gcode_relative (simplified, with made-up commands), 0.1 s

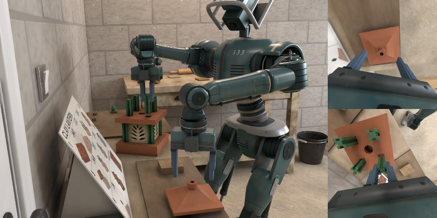R 466 -74 218, 1 0 -100, -64 77 0, 22. L 590 351 104, 1 0 -100, -68 73 -1, 84. Base. Camera 1089 965 479, -54 -81 -24, -83 56 -3

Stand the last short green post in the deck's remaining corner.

T1 G91 G1 X0.1 Y0.2 Z-0.6 A0.0 B0.0 C0.0 S15.7
